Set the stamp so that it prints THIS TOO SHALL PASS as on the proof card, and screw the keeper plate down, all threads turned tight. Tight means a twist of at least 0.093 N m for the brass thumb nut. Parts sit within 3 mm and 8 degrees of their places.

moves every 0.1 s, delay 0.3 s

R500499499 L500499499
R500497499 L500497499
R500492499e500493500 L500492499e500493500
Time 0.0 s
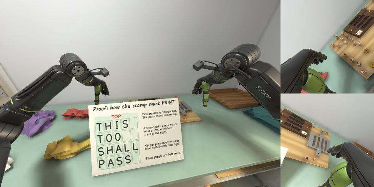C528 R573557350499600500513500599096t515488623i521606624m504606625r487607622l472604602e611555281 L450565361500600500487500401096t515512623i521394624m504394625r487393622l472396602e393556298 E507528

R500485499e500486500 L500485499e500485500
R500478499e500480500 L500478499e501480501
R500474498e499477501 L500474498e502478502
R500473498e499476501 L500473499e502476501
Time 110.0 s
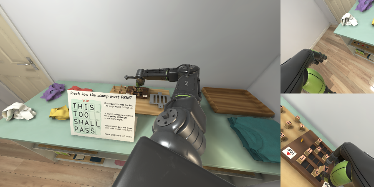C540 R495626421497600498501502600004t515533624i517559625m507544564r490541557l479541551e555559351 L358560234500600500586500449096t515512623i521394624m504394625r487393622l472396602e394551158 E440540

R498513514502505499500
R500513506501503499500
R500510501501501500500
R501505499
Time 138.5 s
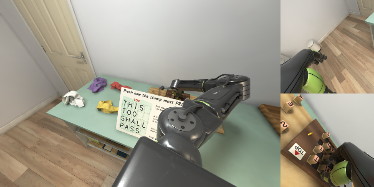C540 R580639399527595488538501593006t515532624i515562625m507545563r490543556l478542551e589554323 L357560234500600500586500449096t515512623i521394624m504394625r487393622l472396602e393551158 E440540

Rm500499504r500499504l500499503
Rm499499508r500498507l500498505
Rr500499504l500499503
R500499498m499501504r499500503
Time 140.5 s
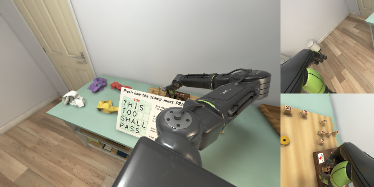C540 R561629395527596495464515592010t515529624i515565625m506543574r490540566l479540559e592545317 L357560235500600500586500449096t515512623i521394624m504394625r487393622l472396602e393551158 E440540

R477499494495473498500
R477500493496473499500
R477500493496473500500
R478499493497473501500
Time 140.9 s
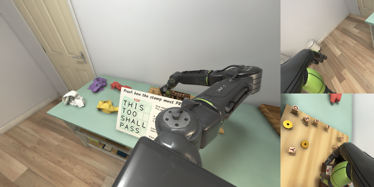C540 R550630393532595497429526565010t515529624i515565625m506543574r490540566l479540559e589546322 L358560235500600500586500449096t515512623i521394624m504394625r487393622l472396602e393551158 E440540

R478498493497472502500
R479498493497472503500
R479499493498472504500
R479499493497472505500e493514510
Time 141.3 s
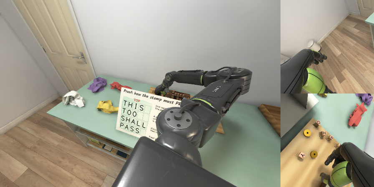C540 R541630391532595505411528535010t515529624i515565625m506543574r490540566l479540559e587549325 L358560235500600500586500449096t515512623i521394624m504394625r487393622l472396602e393551158 E440540

R479498493496472506500
R480498494495472507500
R480499495495472507500
R479499495494473506500
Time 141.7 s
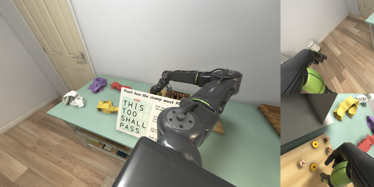C540 R531630388522597513403524493010t515529624i515565625m506543574r490540566l479540559e584553329 L357560235500600500586500449096t515512623i521394624m504394625r487393622l472396602e393551158 E440540

R479499495493473505500
R479498495493473505500
R479498494494473503500
R479499494494473501500
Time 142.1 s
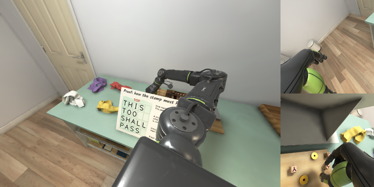C540 R522630386507599512413512451010t515529624i515565625m506543574r490540566l479540559e577556337 L357560235500600500586500449096t515512623i521394624m504394625r487393622l472396602e393551158 E440540

R480500495495474500500
R482502496496478500500
R486507496498483499500
R492511496499489499500
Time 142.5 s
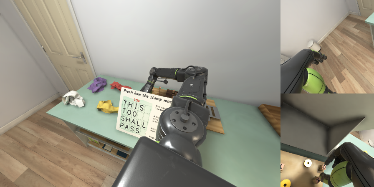C540 R511630384498600502445501417010t515529624i515565625m506543574r490540566l479540559e560556349 L358560234500600500586500449096t515512623i521394624m504394625r487393622l472396602e394551157 E440540

R497511498500495499500
R500508499
R501503499
hold
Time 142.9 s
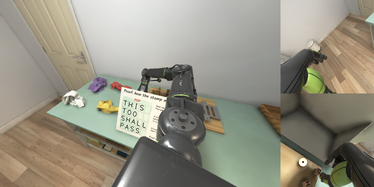C540 R506633382498600499464499407010t515529624i515565625m506543574r490540566l479540559e552557353 L358560234500600500586500449096t515512623i521394624m504394625r487393622l472396602e394551157 E440540

hold
R500503498501501500500t500498500i500502500
R500507498
R500510498
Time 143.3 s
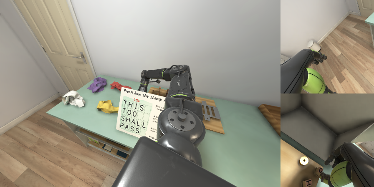C540 R506635383499600499465499406010t515529624i515565625m506543574r490540566l479540559e550558353 L358560234500600500586500449096t515512623i521394624m504394625r487393622l472396602e394551157 E440540

R500511499
R500510499
R500507499
hold
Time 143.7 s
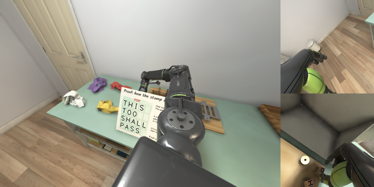C540 R505639382499600500464500407013t515527624i516567625m506543574r490540566l479540559e550558354 L358560234500600500586500449096t515512623i521394624m504394625r487393622l472396602e394551157 E440540

R500500498
hold
hold
Rt500505500i500495500
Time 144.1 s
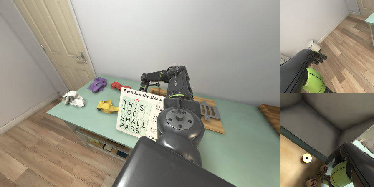C540 R505642382499600500464500407013t515527624i516567625m506543574r490540566l479540559e548559354 L358560234500600500586500449096t515512623i521394624m504394625r487393622l472396602e394551157 E440540

hold
Rt500505500i500495500
Rt500504500i500495500
Rt500504500i500495500
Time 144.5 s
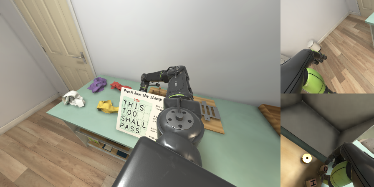C540 R505642382499600500464500407010t515529624i516565626m506543574r490540566l479540559e548559354 L358560234500600500586500449096t515512623i521394624m504394625r487393622l472396602e394551157 E440540

Rt500501500i500498500
Rt500505498i501495498m500500499r500500499
Rt501509497i502491497m500500497r500500497l500500498
R500497499t501512496i502489496l501500497
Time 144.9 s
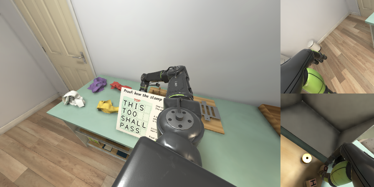C540 R505642382499600500464500407004t515532625i515561626m506543574r490540566l479540559e548559354 L358560234500600500586500449096t515512623i521394624m504394625r487393622l472396602e394551157 E440540

R500489499m500500497r500500497
R501480499501501500500i501489496m500500497r500500497l501501498
R505474500501506500500m500500497r500500497l500500498
R509472502500511500500m500500497r500500497l500500498
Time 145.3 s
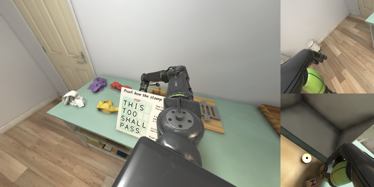C540 R505641382499600500464500407003t515533624i516559625m506544571r490540563l479540557e549559354 L358560234500600500586500449096t515512623i521394624m504394625r487393622l472396602e394551157 E440540

R515476504501517499500
R519482505502522499500m500500497r500501497l500501498
R520487505503525498500
R520491505504526496500m500500497l500501498e528502482
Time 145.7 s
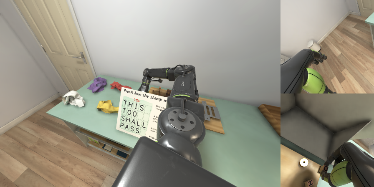C540 R508631383499600501453501411003t515533624i516559625m506544568r490540560l479540555e555557352 L358560234500600500586500449096t515512623i521394624m504394625r487393622l472396602e394551157 E440540

R520495506504526495500m500500497r499501498l500501498e526504482 Le498502502
R521497506504526495500
R520498506504526494500
R521500506504526493500m500501499r500502499
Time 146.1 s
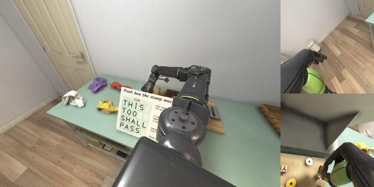C540 R517626386505600505424507436003t515533624i516559625m507544565r490541558l478541552e568555345 L358559234500600500586500449096t515512623i521394624m504394625r487393622l472396602e393551158 E440540

R519499507503525493500
R520498507502526493500
R520498507502526494500
R521499507501526494500
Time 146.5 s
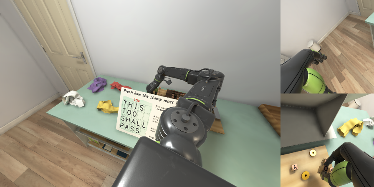C540 R526626390517598505406518471003t515533624i516559625m507544563r490542556l478542551e577557337 L358560234500600500586500449096t515512623i521394624m504394625r487393622l472396602e393552158 E440540

R521499507500526496500
R522498508500526497500
R523498508500526498500
R522499507500527500500
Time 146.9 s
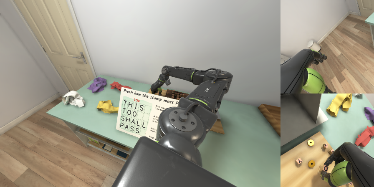C540 R535626393527596497404527510004t515533624i516559625m507545563r490543556l478542551e581555333 L357560234500600500586500449096t515512623i521394624m504394625r487393622l472396602e393552158 E440540

R523499507501527501500
R523498507502526502500
R523498507504526503500e510501488
R523499506505526504500
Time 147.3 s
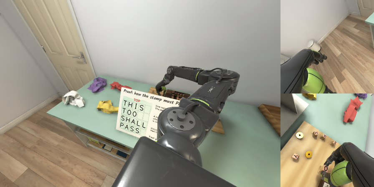C540 R546626397523596484419528551004t515533624i516559625m507545563r490543556l478542551e584552329 L357560234500600500586500449096t515512623i521394624m504394625r487393622l472396602e393552158 E440540

R522498505505526504500
R522498505506526504500
R522498506507526504500
R522498506508525503500
